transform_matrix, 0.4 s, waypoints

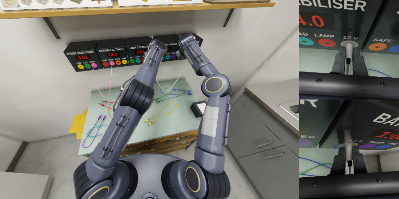R 793 -257 369, 69 -26 -68, 18 -84 50, 12. L 732 -7 375, 75 16 -64, 21 -98 0, 12. Base. Head 0 50. Camera 52 -1 740, 64 0 -77, 0 -100 0
right matrix: 0.701 0.180 0.690 0.793 0.470 -0.845 -0.257 -0.257 0.537 0.504 -0.677 0.369; gripper: 0.012
left matrix: 0.629 0.211 0.748 0.732 0.134 -0.977 0.163 -0.007 0.766 -0.002 -0.643 0.375; gripper: 0.012
base: 0.000 0.000 0.000
head: 0.000 0.871

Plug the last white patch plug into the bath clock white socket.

right matrix: 0.702 0.182 0.689 0.792 0.470 -0.845 -0.256 -0.258 0.535 0.504 -0.678 0.370; gripper: 0.030
left matrix: 0.630 0.210 0.748 0.731 0.133 -0.978 0.162 -0.008 0.765 -0.002 -0.644 0.376; gripper: 0.030
